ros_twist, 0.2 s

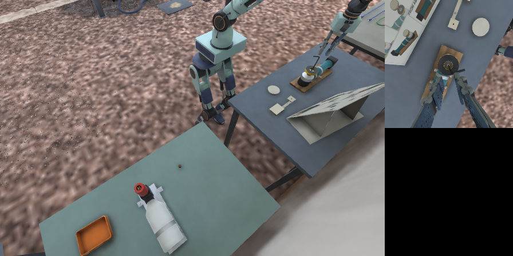R 503 338 1072, -1 0 -100, -79 -61 1, 26. Base. Camera 780 -755 1690, -43 29 -86, 59 81 -2

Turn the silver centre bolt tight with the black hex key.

twist: {linear: {x: -0.012, y: -0.019, z: 0.001}, angular: {x: 0.01, y: 0.01, z: 2.27}}
gripper: {position: 0.026}
cmd_vel: {linear: {x: 0.000, y: 0.000}, angular: {z: 0.00}}
